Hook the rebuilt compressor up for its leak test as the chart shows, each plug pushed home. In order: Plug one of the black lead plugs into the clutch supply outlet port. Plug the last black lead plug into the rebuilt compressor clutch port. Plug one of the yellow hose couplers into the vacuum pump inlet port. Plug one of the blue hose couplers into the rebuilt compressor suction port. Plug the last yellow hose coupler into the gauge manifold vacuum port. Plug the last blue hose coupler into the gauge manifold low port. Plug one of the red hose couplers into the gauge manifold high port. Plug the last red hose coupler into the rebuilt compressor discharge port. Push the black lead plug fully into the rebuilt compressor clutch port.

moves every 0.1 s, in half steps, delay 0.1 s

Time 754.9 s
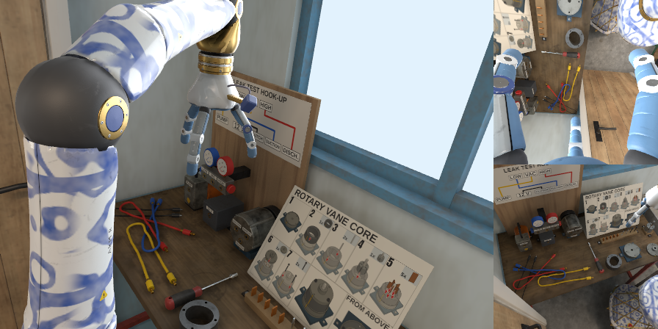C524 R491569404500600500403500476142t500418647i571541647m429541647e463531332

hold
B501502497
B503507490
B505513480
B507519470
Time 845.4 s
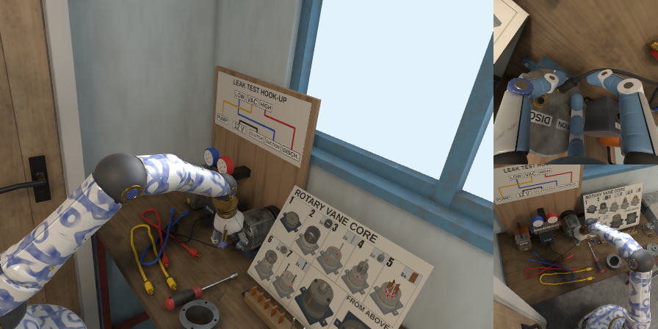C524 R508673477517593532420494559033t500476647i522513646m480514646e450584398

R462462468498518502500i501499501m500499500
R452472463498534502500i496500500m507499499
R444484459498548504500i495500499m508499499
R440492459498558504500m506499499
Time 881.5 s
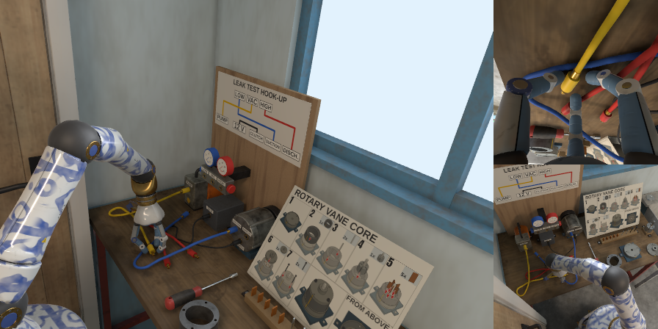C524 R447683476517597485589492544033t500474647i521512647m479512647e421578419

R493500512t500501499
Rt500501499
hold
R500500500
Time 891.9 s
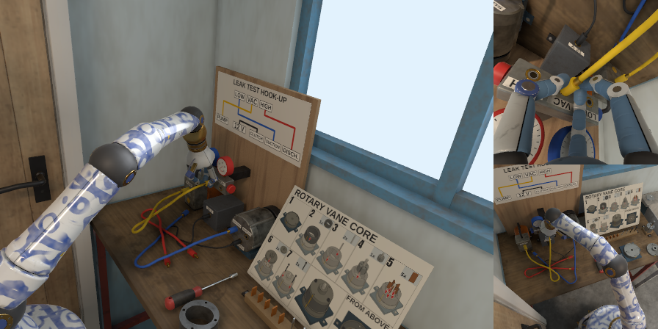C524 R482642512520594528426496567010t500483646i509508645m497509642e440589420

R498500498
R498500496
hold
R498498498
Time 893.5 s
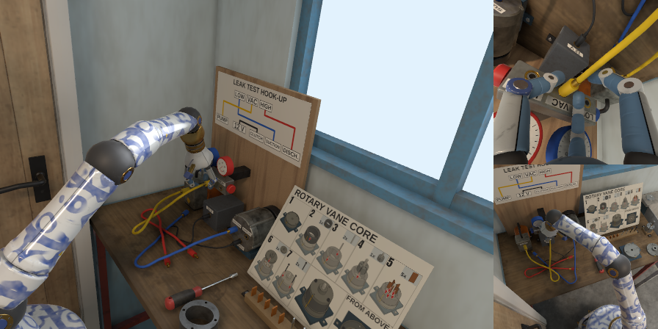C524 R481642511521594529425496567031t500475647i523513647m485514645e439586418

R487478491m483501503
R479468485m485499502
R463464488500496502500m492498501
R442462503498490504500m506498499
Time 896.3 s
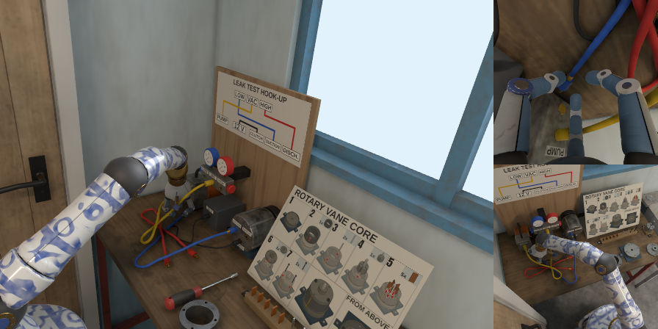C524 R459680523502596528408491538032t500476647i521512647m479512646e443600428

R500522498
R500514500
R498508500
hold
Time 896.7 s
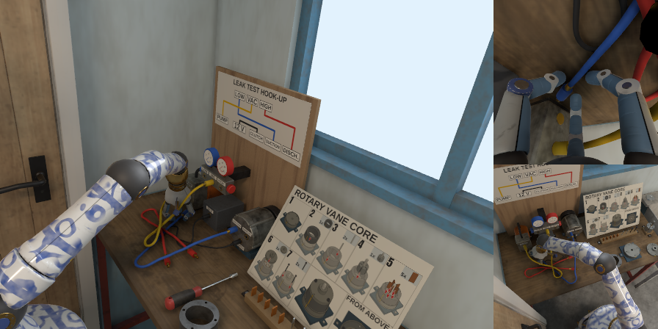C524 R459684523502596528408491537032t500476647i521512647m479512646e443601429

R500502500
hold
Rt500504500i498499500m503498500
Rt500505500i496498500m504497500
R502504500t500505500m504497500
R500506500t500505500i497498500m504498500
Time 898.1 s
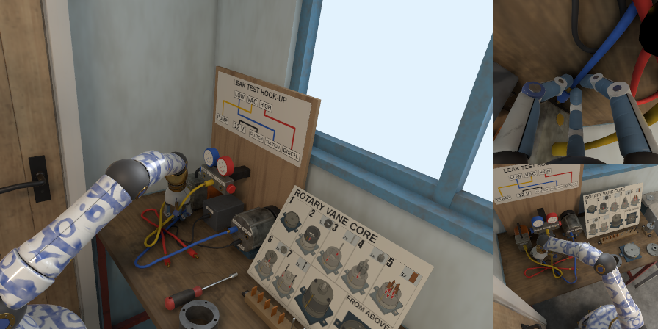C524 R459684522502596528408491537012t500487648i512508648m488508648e443601429

R495500490t500501498m508495498
R493498482i500499499m508495498
R493498478m508495498
R493498476i498498499m505496498
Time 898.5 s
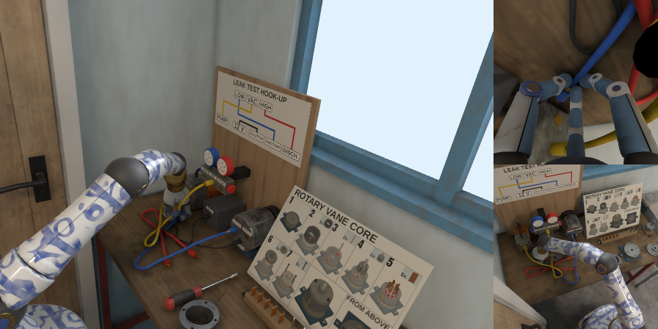C524 R458684521502596528408491537011t500485648i512507647m491506649e443599427

R493498480t500507497i494496497m508495495
R493500488t500510495i490494495m512492492
Rt500511495i489493494m512492491
Rt500508497i493496497m508493495
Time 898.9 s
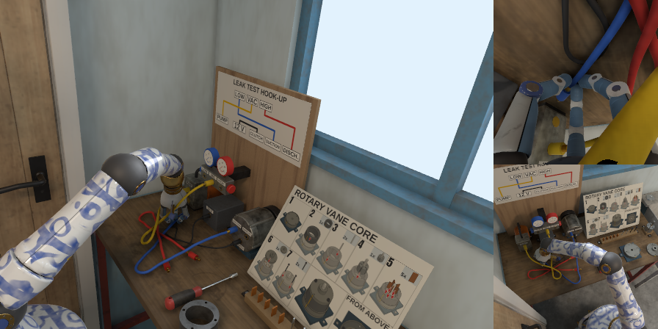C524 R456684517502596528408491537008t500485648i510506646m494505648e443596424

Rt500507497i496497498m506494496
hold
hold
hold
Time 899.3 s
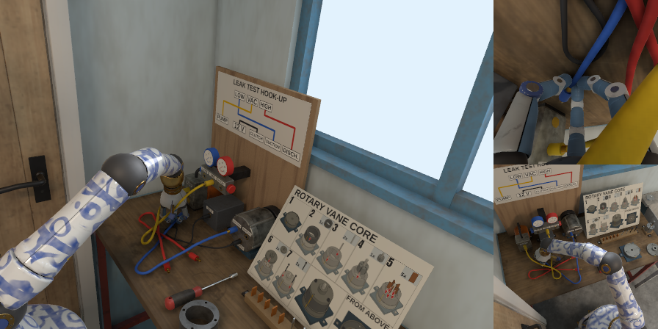C524 R456684517502596527408491537006t500485648i508506646m495506647e443596424

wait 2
R500498500t500507497m505494496
R500496500t500502498i502500499m499498498
R500494500t500495499i509504500m489503499
Rt500491499i512506501m484506500
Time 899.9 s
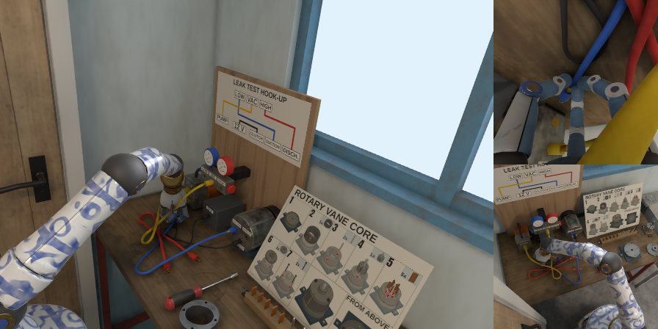C524 R456683517502596527408491537006t500485648i508506646m495506647e443596424

Rt500491499i512506501m484507500
Rt500495500i509504501m491504500
R502500508500496500500i506503500m497502500
R505500516500494500500i504502500
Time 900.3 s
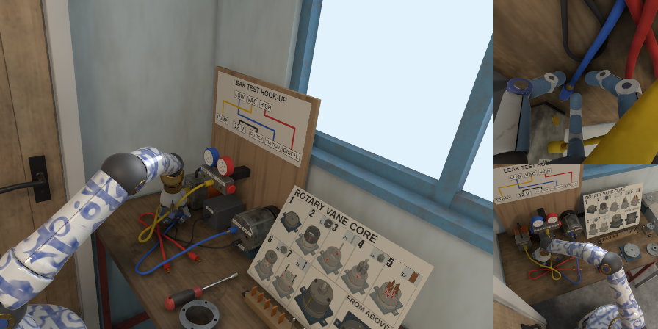C524 R456683517502596528408491537032t500475646i521512646m479512646e443596424

R507500520500494500500i501500500
R507500520500494500500i498499500
R507502520500494500500i497499500
R505502518500496500500i497499500
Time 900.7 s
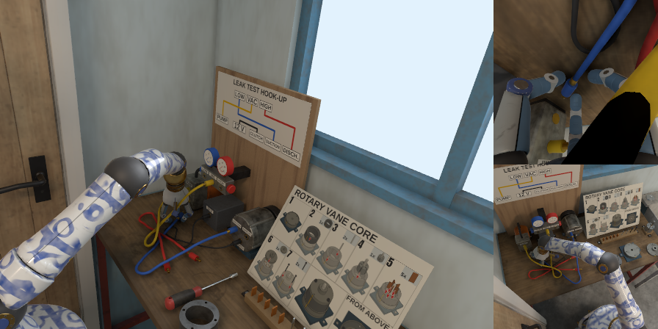C524 R457683520501596527406491533035t500475647i524513647m479512646e444599427

R505504512
R502504504500498500500
R500504500
hold
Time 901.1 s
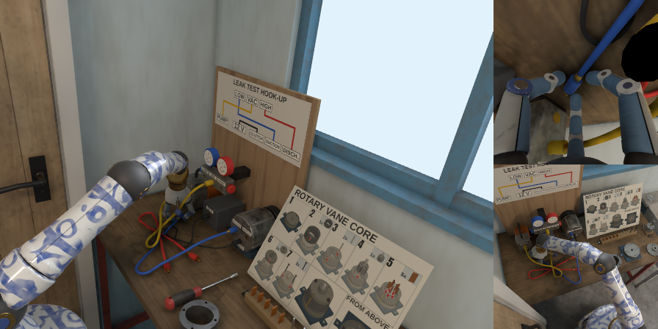C524 R458683523500596527406491532033t500475647i521512647m479513646e444602429

hold
hold
R500502500t500505500i496498500m504498500
R500504500
R500506500t500505500i496497500m504497500
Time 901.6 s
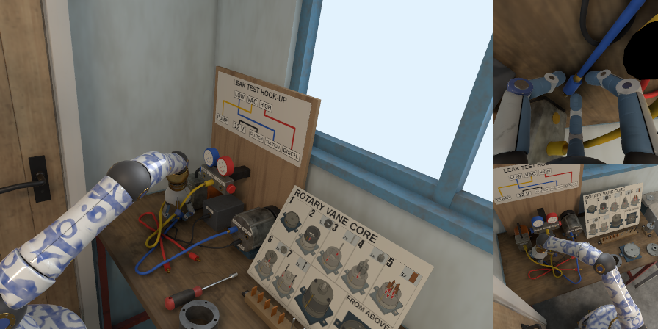C524 R458684523500596527405492531032t500476647i521512646m479512646e444602429

R502506502t500505500i496497500m504497500
R502506502t500501500m500499500
Rt500499500i497498501m499500500
Rt500501499i500499500m501498499
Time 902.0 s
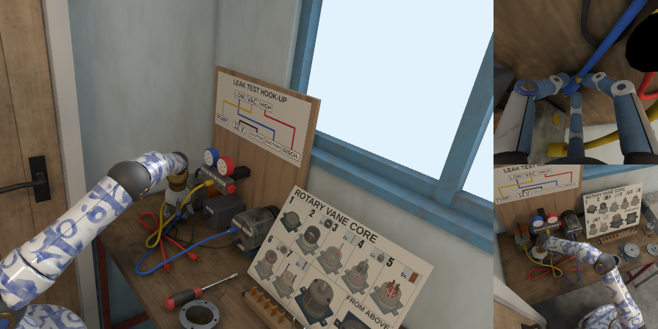C524 R458684523500596527405492531021t500482647i515509646m483511647e444603429

R500506500t500505498i497498498m506495497
Rt500509497i494496496m511493495
Rt500510496i491494495m512492494
hold
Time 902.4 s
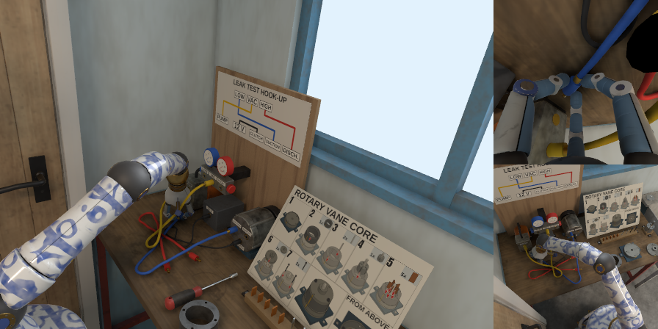C524 R458684523501596527405492531018t500482646i513508646m485510646e444603429

hold
hold
R498506502t500517492i483489489m515488490
Rt500527484i472482477m527481478
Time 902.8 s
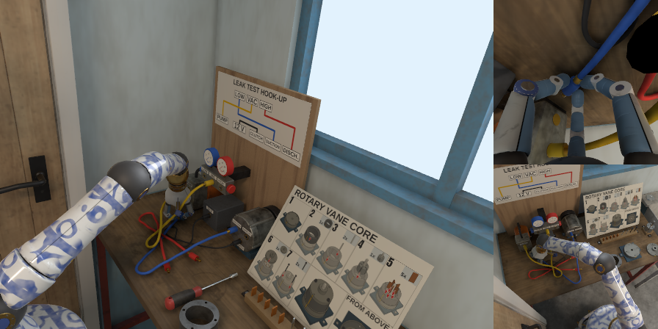C524 R458684523501596527405492531015t500482646i512508645m489510645e444602429

R498508500t500531479i468479469m530478471
R498506500t500532479i470479470m525478474
R500498500i470479471
R500486500m523478475
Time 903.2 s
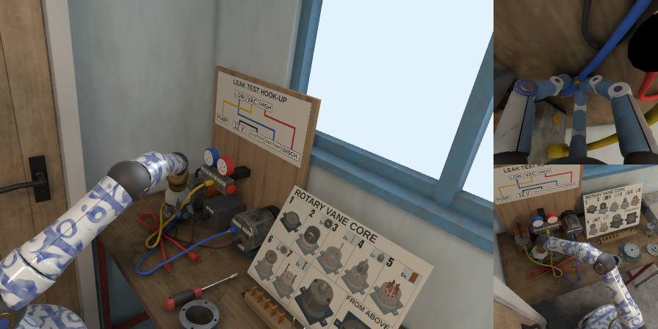C524 R458684523501596527405492531009t500484645i508508644m497510642e444602429

R502470500t500529482i472481474m521479478
R502456498t500530481i471480473m522479477
R502440498t500529482i472481474m521479478
R504426496500502500500t500524487i478484482m515483485
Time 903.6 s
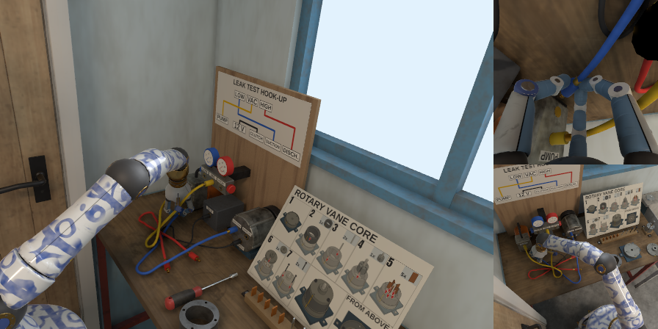C524 R458679523500596527405492531009t500484645i508508644m497510642e443600428

R504414492498510496500t500524486i477483481
R503404486493518490500t500527484i474482477m519481481
R501400480491526486500t500530481i471480473m522479477
R504402472489530485500t500532479i470479471m523478475
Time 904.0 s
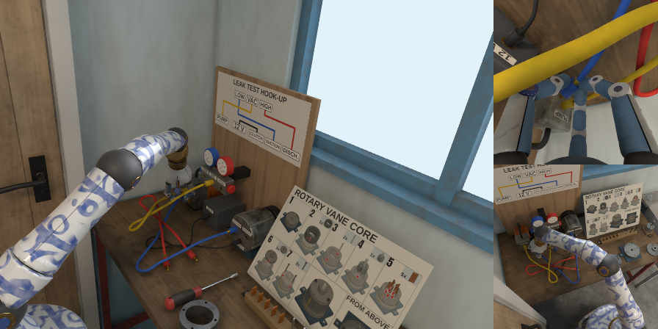C524 R459661521506597525408495538009t500483646i508508644m497510642e439594426

R506416460487530485500
R509436455489526487500
R524464473491518490500
R538490494494512494500
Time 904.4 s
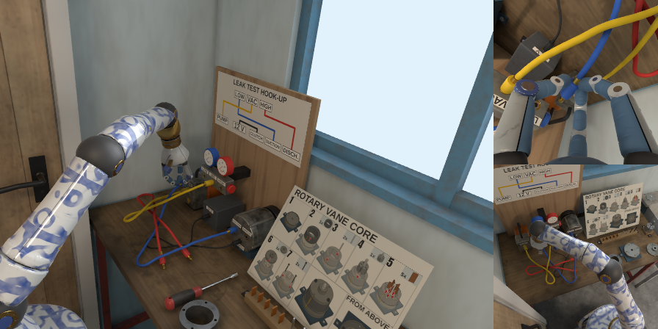C524 R461645514519597517416507555009t500484646i508508644m498510641e431586424

R535504510
R525502513
R513500509
hold
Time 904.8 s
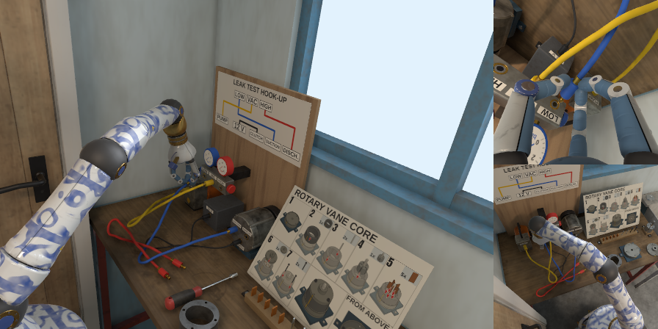C524 R468642513523596512421511560009t500484646i508508644m498510641e432590428

R500500500
hold
hold
hold
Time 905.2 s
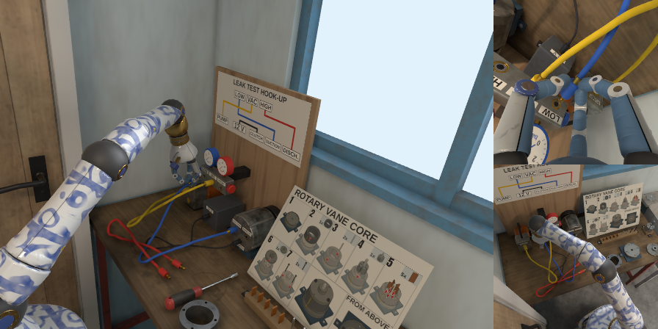C524 R469642514523596512421511560009t500484646i508508644m498510641e432591429

R500498502498502500500
R502500506498506502500
R503502510500510502500
R503502512500510502500
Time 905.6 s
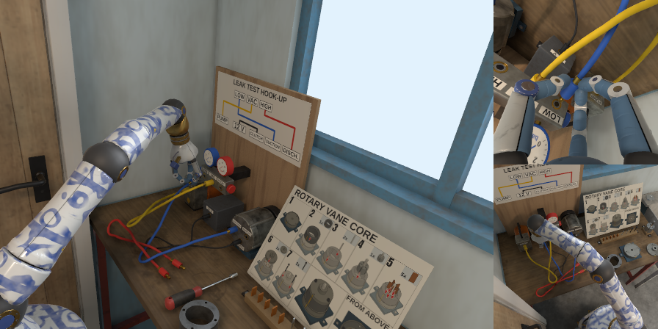C524 R469642515523597511423511563009t500484646i508508644m498510641e431593430

R505502512498510502500
R505502512498510502500
R503502510498510502500
R504500508500508502500
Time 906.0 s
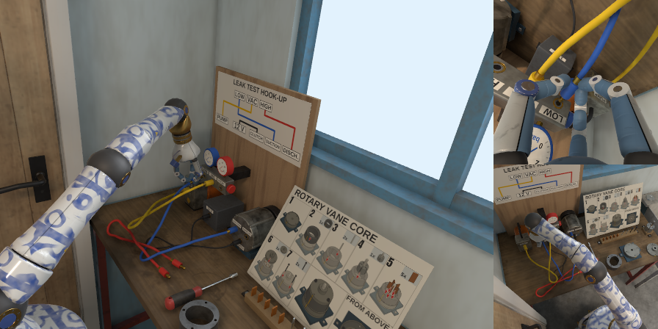C524 R470643517522597509428510568009t500484646i508508644m498510641e431599436

R508502508
R508500506
R506500506
R508500504
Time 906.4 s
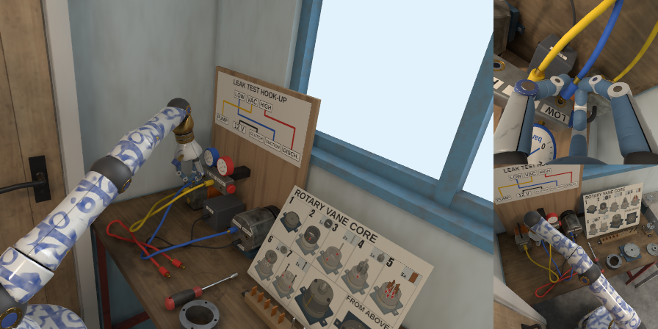C524 R471643519522597509429510570009t500484646i508508644m498510641e430606441

R506502502e491540525
hold
hold
hold
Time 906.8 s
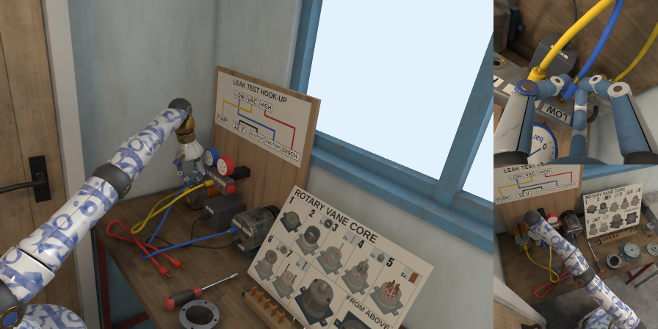C524 R472643519522597509429510570009t500484645i508507644m498510641e428613445

hold
R502500500e504492492
R504494504504498494500e516446463
R502492504509498487500
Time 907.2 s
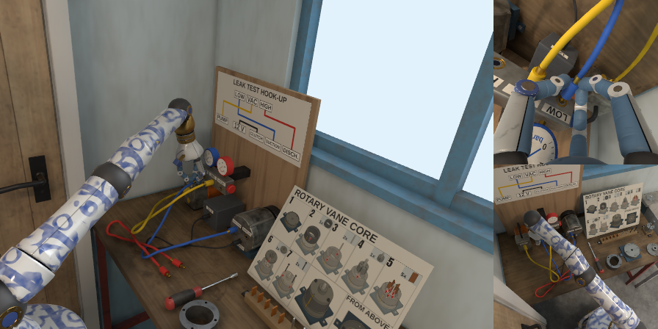C524 R472643520522597509429510570009t500484646i509507644m499510641e428612444

R500490502515496483500
R502488504517496483500
R506486508
R515490513500500502500
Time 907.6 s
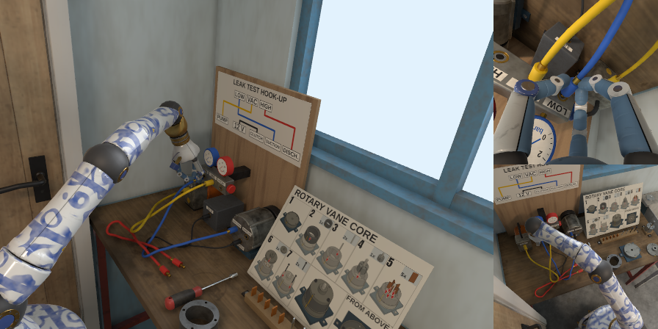C524 R472642520533593518429512569009t500483646i509507644m499510641e431594432

R519496517496500506500
R519498515
R521500515
hold
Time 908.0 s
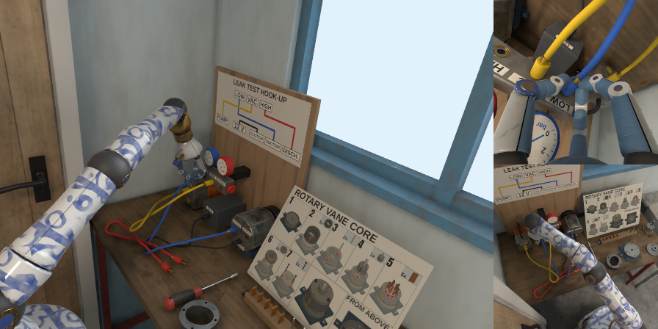C524 R473641521529594515429511569010t500483646i510507644m500510641e431600437

R513502509
R506500506
R502500502
R502500500
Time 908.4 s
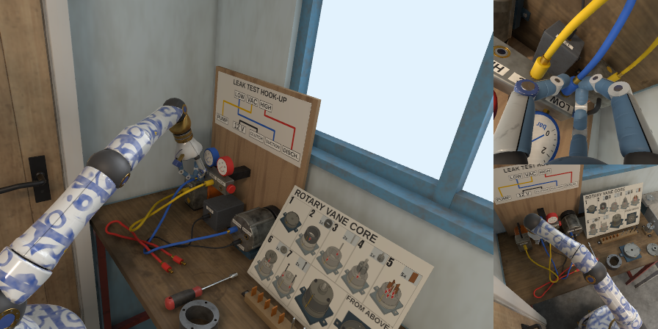C524 R473641521530594515429511570010t500483646i509507644m500510641e431600436

R502500500
R502500500
hold
hold
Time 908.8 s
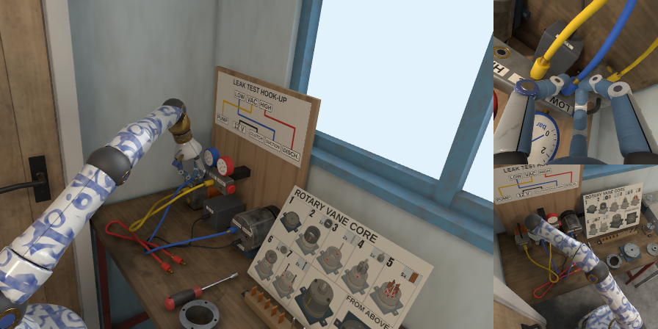C524 R473641521530594516429511569009t500483646i509507644m499510641e431597434

R506498506498506502500i469480471
R506498508496512504500
R511498511496508502500
R513500509e475584552
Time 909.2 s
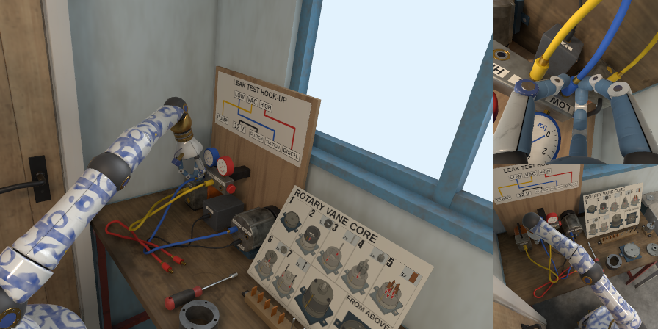C524 R473641521529595513432511573009t500483646i509507644m500510641e430603439

Re486548527
R506502504
hold
hold
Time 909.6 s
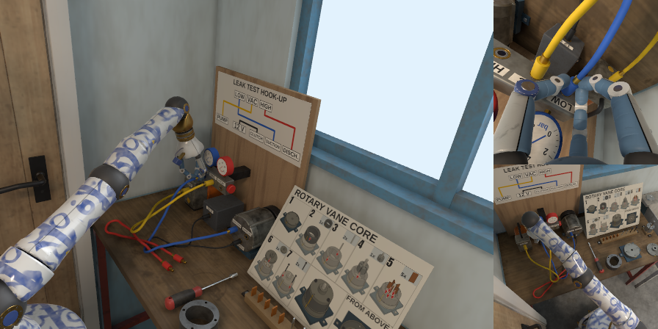C524 R473641522529595512432511573009t500483646i509507644m500510641e426614446

hold
R502500500500500500500
hold
R502500502
hold
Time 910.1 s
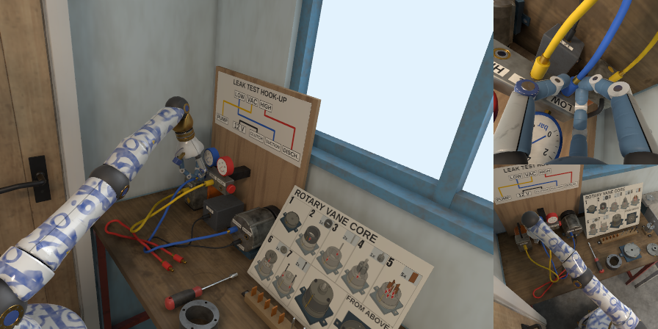C524 R473641522528595512433511573009t500483646i509507644m500510641e426614446

R500498500500500500500
hold
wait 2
R502500500t500531480i469481472m522482477
R504500502t500522487i479486483m514487487e498514504
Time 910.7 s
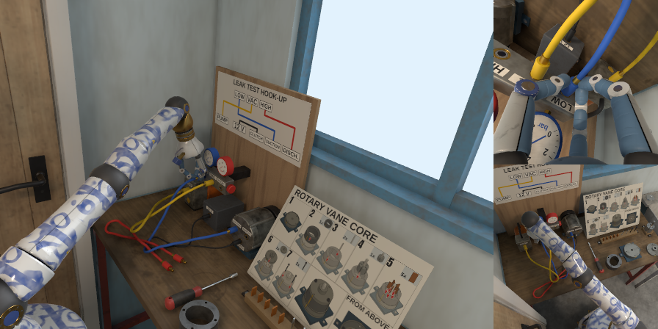C524 R473641522528595512433511573009t500483646i509507644m500510641e426614446

R506502502502500498500t500505497i497497497m496498500e497522510
Rt500493501i510504502m483505505e496514506
R504502502t500492501i512505503m482506506
Rt500492501i513505503m483506505
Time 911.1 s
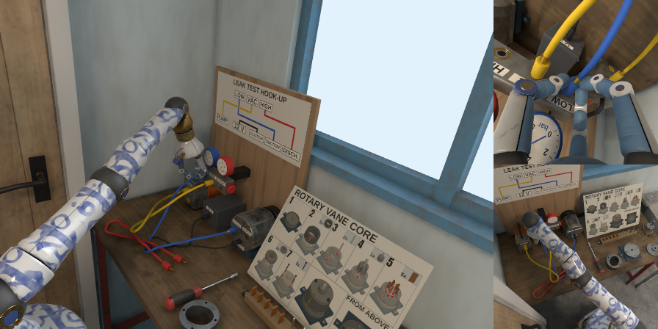C524 R474641522529595512433511573014t500481646i511509644m496511642e426617447

Rt500496500i506502501m482504505
Rt500499500i501500500m484501503
R504500498t500501500m484500504
R498496496m484498503
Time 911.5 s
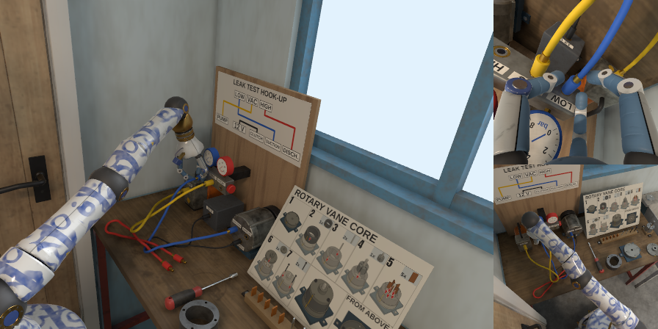C524 R474641522529595513432511573033t500474646i522513647m487518645e426616447

R492486492t500501500m484497503
R489480491m486495502
R494486492m488492501
Rm491490500
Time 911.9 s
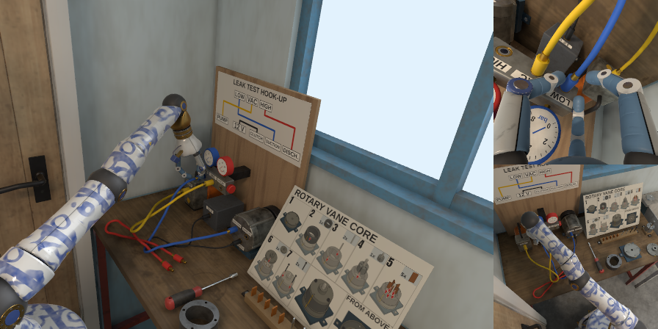C524 R472638522529595513432511573037t500475646i521512646m476518647e424618449

Rm493489500
Rm495489500
R506498496m496489500
Rm497489499
Rm498488499
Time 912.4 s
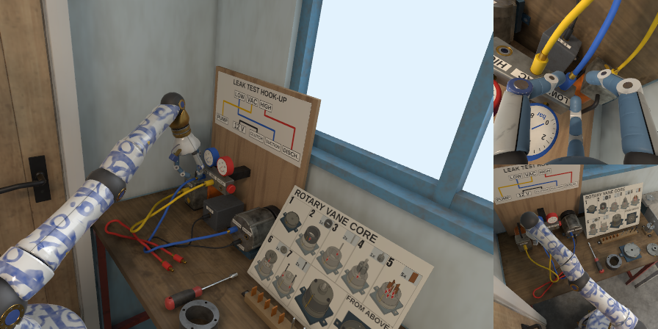C524 R471638522529595513432511572037t500476646i521512646m473515648e423618449

Rm499488498
R504498494498504502500m499490498
R499494490498506506500
R493486482496508508500m498493499
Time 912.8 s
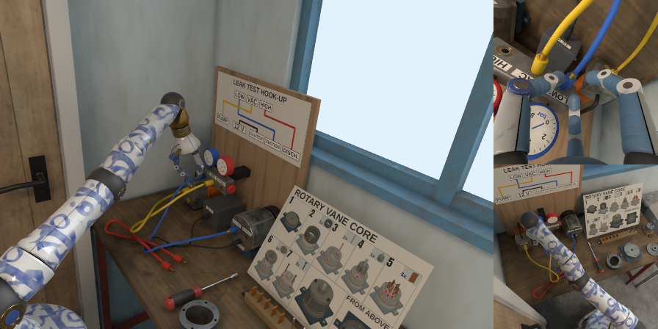C524 R470637521529595512432511573034t500476646i521512646m477510647e424616448

R481484475495512512500m500499500e514438467
R470480464493514514500m504506501e513424455
R465480452491514515500m504508501e509422449
R465484446491516515500e505428448
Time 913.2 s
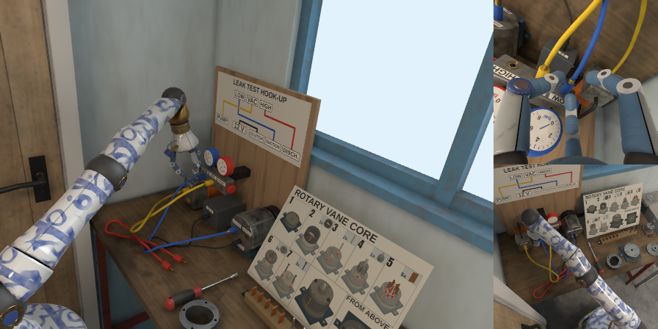C524 R467634516522597507438509578033t500476646i521512646m476506646e426604441

R467488446491516513500
R473492453493512510500
R482496469494508506500
R493498484
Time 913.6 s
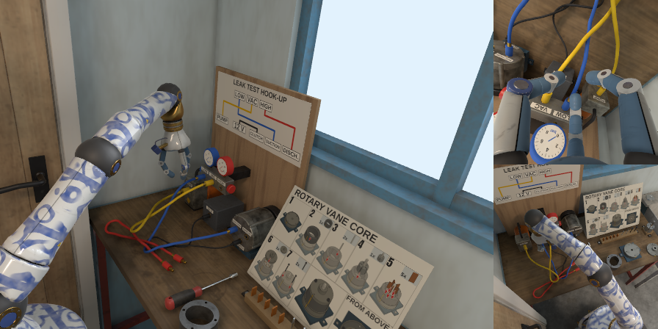C524 R460632505514599499446509584033t500476646i521512646m479512647e427590431

R498500496498500502500
hold
hold
R503500490
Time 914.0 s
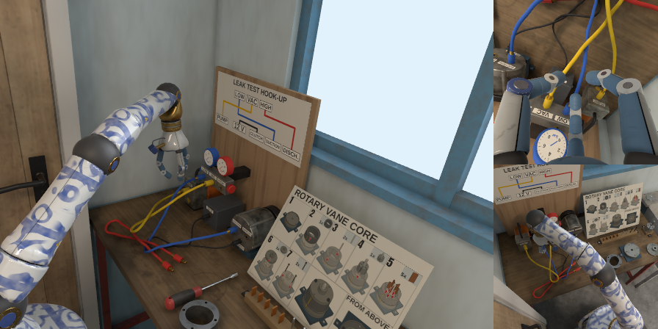C524 R459632503513599497447509584033t500476646i521512646m479512647e427589429

R509502475500502500500
R513504455502508500500
R518508437504518500500
R523510419506536498500
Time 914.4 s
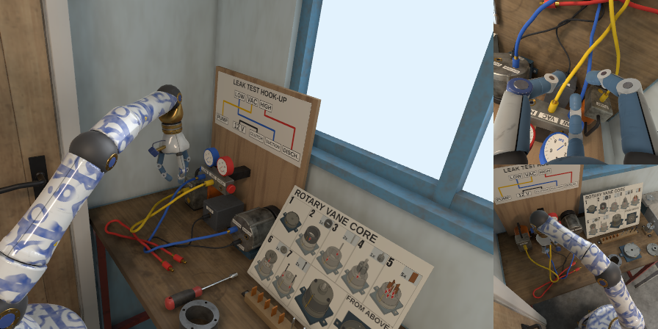C524 R460633498513599497449509585033t500476646i521512646m479512647e427583423

R527514406508552498500
R525520406510562495500
R523526413508568494500
R519536419508568494500
